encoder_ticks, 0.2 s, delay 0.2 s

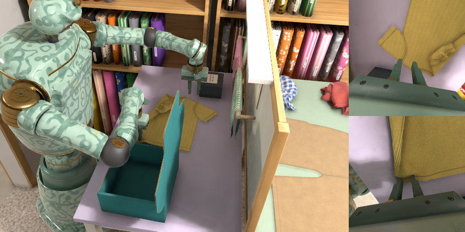R joints 82 12 -95 112 -146 109 -19, 357 6 17, 0 -1 -100, 100 -8 0, 23. L joints 80 39 -63 87 117 -126 -2, 568 245 106, 1 0 -100, -100 -1 -1, 26. Torso joints 250. Base. Camera 668 -867 944, -13 74 -66, 99 17 0
2984,2188,965,3325,387,3284,1830,23,2959,2490,1332,3040,3378,609,2022,26,250,0,0,2048

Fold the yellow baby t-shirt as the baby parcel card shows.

2979,2187,961,3322,384,3278,1831,23,2959,2489,1332,3039,3378,609,2022,26,250,0,0,2048
